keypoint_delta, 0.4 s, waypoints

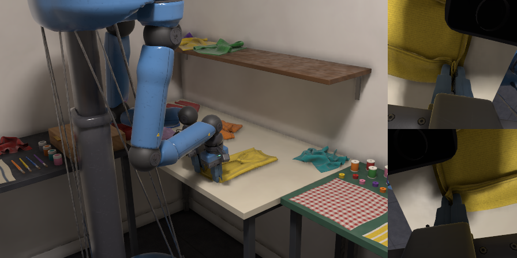R 51 750 1507, 7 99 13, 81 -13 57, 4. L -15 750 1598, 15 99 2, -80 13 -59, 9. Base. Camera 766, -2 34 94, 100 5 0

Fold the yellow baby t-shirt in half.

R501501500502500501494501496 L500502500502500503494501498 B500500500
